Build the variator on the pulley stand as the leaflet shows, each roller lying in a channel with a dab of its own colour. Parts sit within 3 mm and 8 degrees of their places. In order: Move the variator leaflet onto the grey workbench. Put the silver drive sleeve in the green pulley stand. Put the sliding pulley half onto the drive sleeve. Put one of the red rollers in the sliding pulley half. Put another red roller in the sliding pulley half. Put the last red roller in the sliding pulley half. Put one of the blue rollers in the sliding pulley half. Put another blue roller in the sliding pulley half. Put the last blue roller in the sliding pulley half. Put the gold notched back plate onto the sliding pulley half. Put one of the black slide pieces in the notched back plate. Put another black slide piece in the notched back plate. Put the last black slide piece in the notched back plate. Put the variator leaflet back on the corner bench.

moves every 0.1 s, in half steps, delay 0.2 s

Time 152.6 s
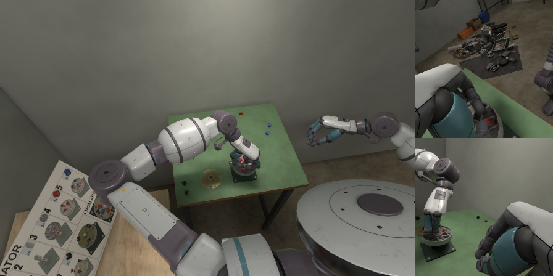C554 R610711395452586485430472566000t521551653i530565655m506564654e735689308 L540738380496599486403499523003t524459633i527425635m509446592e427680334

Rt500502499 L500472500e500482502
L500470500
L500476500
hold
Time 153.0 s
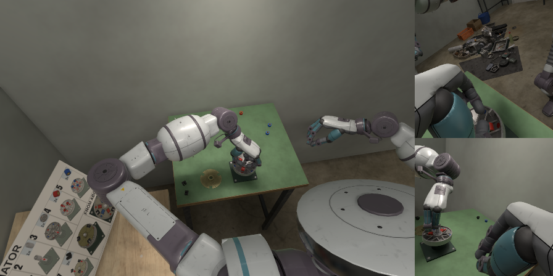C554 R610711395452586485430472566000t520551652i530565655m506564654e735689308 L540733380496599486403499523003t524459633i527425635m509446593e426678334

L500498500
L500500500
hold
L500496500t500502501i500498500
L503482507502498500500t500505501i500494500
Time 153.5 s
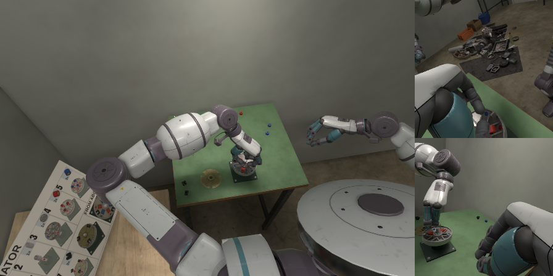C554 R610711395452586485430472566000t520551652i530565655m506564654e735689308 L540731380496599486403499523003t524459633i527425635m509446593e426677334

L504468519504494499500t500507500i499493500
L510470545509488498500
L515482569515480497500e508486512
L518498590521476497500e511490515
